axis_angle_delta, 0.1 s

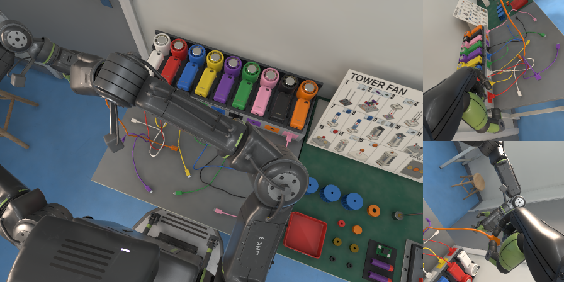R 376 183 417, 47 12 -87, -23 97 1, 2, tips 17 35 106, 18 59 108, 7 45 63, -10 43 56, -22 42 51. L 431 339 222, 0 0 -100, -27 96 0, 25, tips 16 -19 107, 16 -75 108, 7 -44 74, -10 -40 66, -21 -39 59. Base. Camera 167 -133 951, 30 10 -95, 35 -94 1

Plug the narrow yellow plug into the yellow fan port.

right position: 0.2 0.3 1.6; rotation: 0.18 -0.57 -0.80 1.8; gripper: 0.1; thumb: 0.1 1.1 -0.5; index: 0.2 -1.2 -0.7; middle: 0.0 -0.1 0.0; ring: 0.0 0.0 0.0; little: 0.1 -0.1 0.1
left position: 0.0 0.0 0.0; gripper: 2.5; thumb: 0.0 0.0 0.0; index: 0.0 0.1 0.0; middle: 0.0 0.0 0.0; ring: 0.0 0.0 -0.1; little: 0.0 0.0 0.0
base: 0.0 0.0 0.0
